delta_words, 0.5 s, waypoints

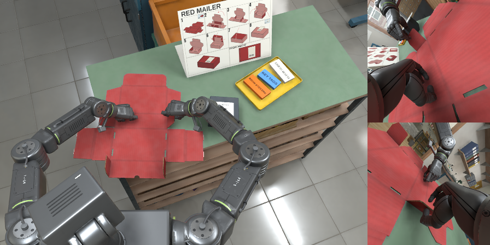R -25 1199 617, -20 96 19, -96 -23 15, 9, tips 14 24 91, 14 55 92, 5 36 62, -8 33 55, -18 33 50. L -211 1246 622, -3 98 17, -99 0 -16, 7, tips 14 -25 89, 15 -53 90, 5 -37 62, -8 -34 55, -18 -32 50. Base. Camera 1246, 2 90 44, 100 -2 0

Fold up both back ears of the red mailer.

R left 69 down 24 away 2 ccw 1 tipleft 3 close 2t500502500i500500501m500500499r500500499l500500499 L left 7 up 2 near 1 tipaway 0 open 8t502503503i498491505m500499500r500500500l500500500 B500501500
